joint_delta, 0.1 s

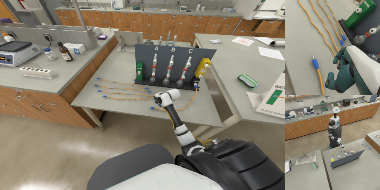R joints 5 19 107 22 -75 -2, 460 -299 62, -4 2 -100, 99 14 -4, 14, tips 17 26 107, 17 68 108, 6 44 74, -10 40 66, -21 39 60. Torso joints 371. Base. Head -19 49. Camera 76 -30 708, 61 -22 -77, -33 -94 1

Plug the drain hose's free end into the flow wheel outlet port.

R480494511481529601501t500499500i500500500m500500500r500500500l500500500 B500500500 E500500
